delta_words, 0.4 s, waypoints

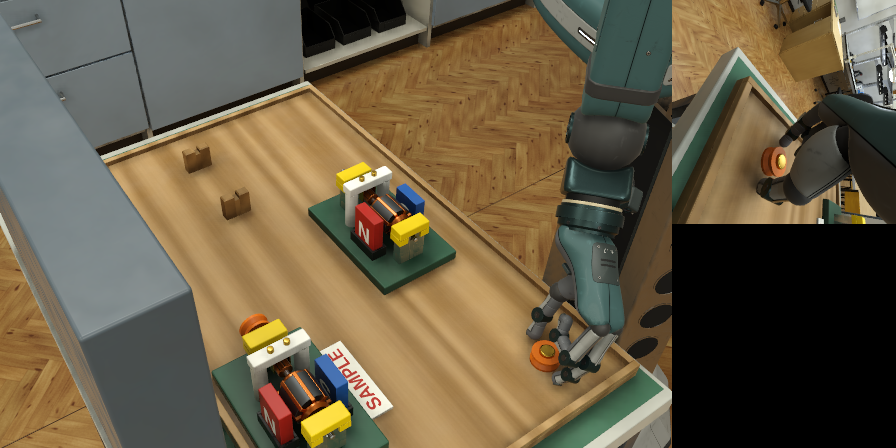R 221 638 474, -42 90 -9, 22 0 -97, 29, tips 15 16 124, 15 77 125, 6 43 75. Base. Camera 665, -1 69 73, 100 1 0

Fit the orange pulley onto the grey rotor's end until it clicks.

R right 0 close 10t500508500i500494500m500500500 B500500500
